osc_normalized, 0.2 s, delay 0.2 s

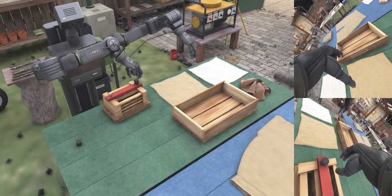R 402 160 199, 0 0 -100, 72 69 0, 31, tips 13 18 105, 20 61 105, 6 61 105, -9 33 56, -18 33 50. L 477 455 251, 0 -1 -100, -98 -21 0, 81, tips 13 10 103, 18 -89 104, 3 -90 105, -11 -90 102, -24 -88 86. Base. Camera 1329 -386 858, -67 44 -60, 59 80 -6

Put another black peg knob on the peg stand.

[0.001, -0.202, -0.003, -0.005, 0.005, -0.027, 0.09, 0.000, 0.000, 0.000, 0.000, 0.012, 0.000, 0.000, 0.000, 0.000, 0.000, 0.000, 0.000, 0.000, 0.000, 0.000, 0.000, 0.000, 0.000, 0.000, 0.000, 0.000, -1.00, 0.000, 0.000, 0.000, 0.000, 0.000, 0.000, 0.000, 0.000, 0.000, 0.000, 0.000, 0.000, 0.000, 0.000, 0.000, 0.000, 0.000, 0.000]
